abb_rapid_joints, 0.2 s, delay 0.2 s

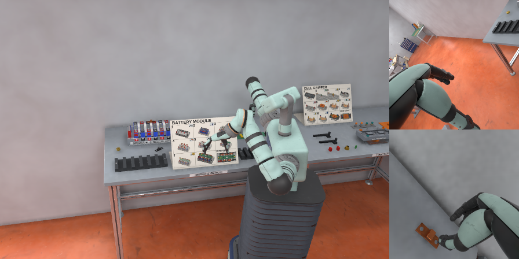R joints 122 87 125 87 -62 -42 -89, 91 -776 74, 0 1 -100, 32 -95 0, 18, tips 13 17 104, 13 61 106, 5 36 62. L joints 114 95 -54 110 144 -123 88, 400 298 456, 0 0 -100, -100 0 0, 81, tips 13 10 103, 18 -89 104, 3 -90 105. Torso joints 246. Base. Camera 471 1486 1287, 2 -85 -52, -100 -5 4
T_ROB_R: MoveAbsJ [121.9,87.4,125.2,87.1,-61.7,-42.3,-88.5], vmax, fine, tool0;
T_ROB_R: g_MoveTo 18.4;
T_ROB_R: Set_thumb [12.5,17.4,104.3];
T_ROB_R: Set_index [12.9,60.8,105.7];
T_ROB_R: Set_middle [5.0,36.1,62.0];
T_ROB_L: MoveAbsJ [114.4,94.6,-54.3,109.7,144.0,-123.2,88.0], vmax, fine, tool0;
T_ROB_L: g_MoveTo 80.6;
T_ROB_L: Set_thumb [12.7,10.3,103.3];
T_ROB_L: Set_index [17.8,-89.0,104.3];
T_ROB_L: Set_middle [3.4,-89.5,105.2];
Set_torso [246.0];
Set_base [0.0,0.0,0.0];

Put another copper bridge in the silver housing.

T_ROB_R: MoveAbsJ [119.1,90.8,132.0,85.6,-60.3,-38.5,-94.5], vmax, fine, tool0;
T_ROB_R: g_MoveTo 18.2;
T_ROB_R: Set_thumb [12.7,16.8,104.4];
T_ROB_R: Set_index [12.8,60.5,105.7];
T_ROB_R: Set_middle [4.9,36.5,61.6];
Set_base [-0.1,0.0,0.0];
